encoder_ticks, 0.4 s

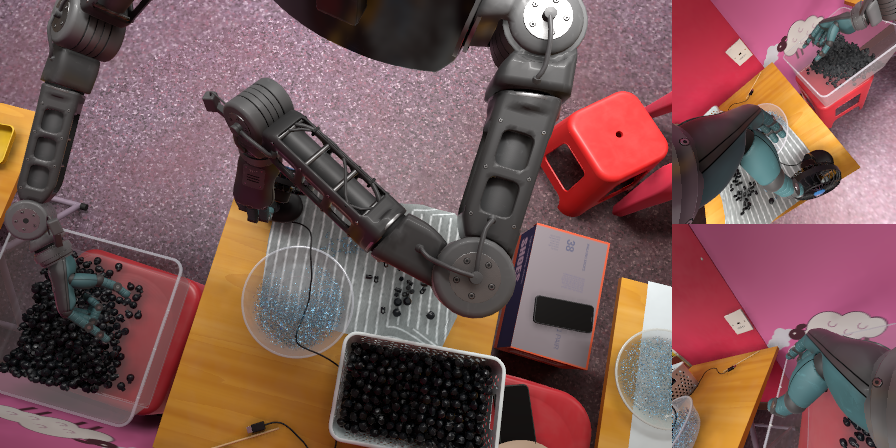R joints 35 38 -45 59 123 -43 -18, 623 -213 93, -11 84 -53, 99 12 -1, 45, tips 15 12 125, 16 101 125, 6 44 74, -10 40 66. L joints 78 16 -91 123 63 -100 115, 309 -49 238, -35 -5 -94, -93 -15 35, 74, tips 15 -2 125, 21 -92 126, 4 -92 125, -12 -92 122. Torso joints 190. Base. Camera 529 195 1150, -22 -10 -97, -44 90 1
2441,2478,1541,2725,3447,1556,1841,45,15,12,125,16,101,125,6,44,74,-10,40,66,2938,2225,1011,3448,2768,910,3353,74,15,-2,125,21,-92,126,4,-92,125,-12,-92,122,190,0,0,2048

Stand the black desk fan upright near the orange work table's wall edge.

2441,2480,1540,2729,3445,1558,1844,43,15,15,124,16,97,126,6,44,74,-10,40,66,2913,2192,960,3436,2717,924,3391,75,15,-2,124,21,-92,126,4,-92,125,-13,-92,122,190,0,0,2048
